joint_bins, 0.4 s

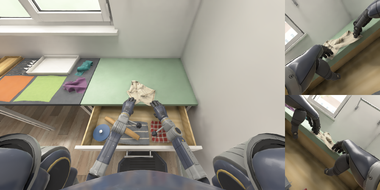R joints -20 -23 5 97 -54 9 54, 435 -81 782, 61 25 -75, 69 28 66, 76, tips 15 1 124, 21 92 125, 4 92 125, -13 93 122, -27 92 108. L joints 1 -18 -18 101 -23 -16 19, 453 69 789, 52 -11 -85, -83 18 -53, 76, tips 15 -2 125, 21 -93 125, 4 -93 125, -13 -93 122, -27 -93 108. Torso joints 575. Base. Head 0 54. Camera 103 0 1426, 58 0 -81, 0 -100 0

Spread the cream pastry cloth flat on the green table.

128 128 128 128 128 128 128 161 128 128 128 128 128 128 128 128 128 128 128 128 128 128 128 113 125 147 128 142 136 117 201 128 128 128 128 128 128 128 129 128 128 128 128 128 128 128 128 128 128 128 128 128
